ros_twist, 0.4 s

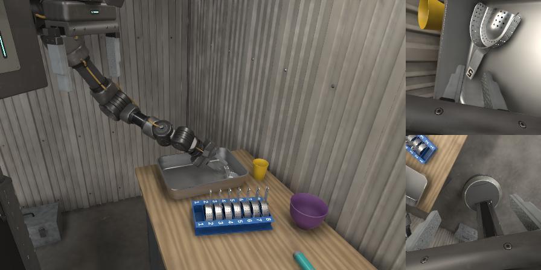R 457 19 495, 0 0 -100, 0 -100 0, 110. L 565 535 36, 64 43 -64, -46 -44 -77, 28. Camera 816 -342 616, -32 84 -44, 92 38 4

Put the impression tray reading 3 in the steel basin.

right_twist: {linear: {x: 0.000, y: 0.000, z: 0.000}, angular: {x: 0.00, y: 0.00, z: 0.00}}
right_gripper: {position: 0.110}
left_twist: {linear: {x: -0.007, y: -0.033, z: 0.147}, angular: {x: -0.10, y: -0.05, z: 0.08}}
left_gripper: {position: 0.036}
